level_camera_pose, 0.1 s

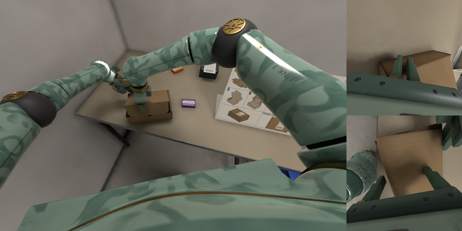R -150 456 349, -12 99 8, -13 -10 99, 95. L -214 509 468, 51 84 18, 86 -50 -12, 12. Base. Camera 1351, 0 85 52, 100 0 0
R462614337488599508487490599095 L447627367551584518586450488012 B500500500

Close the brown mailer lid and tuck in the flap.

R462614338488599507487491599105 L446628367551584517586450488012
